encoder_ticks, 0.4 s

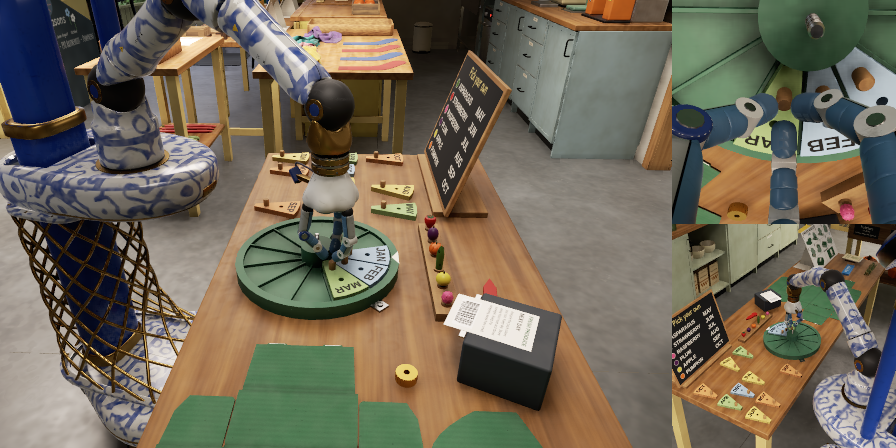R joints 17 48 -3 74 1 56 -50, 602 -190 69, 1 -3 -100, 86 51 0, 11, tips 0 -13 146, 12 7 145, -11 6 146. Torso joints 504. Base. Camera 824 -860 527, -26 83 -50, 95 30 0
2242,2596,2016,2891,2059,2691,1480,11,0,-13,146,12,7,145,-11,6,146,504,0,0,2048

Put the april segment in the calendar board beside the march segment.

2184,2484,2040,3012,2036,2684,1473,22,0,-19,146,16,9,146,-17,9,146,504,0,0,2048
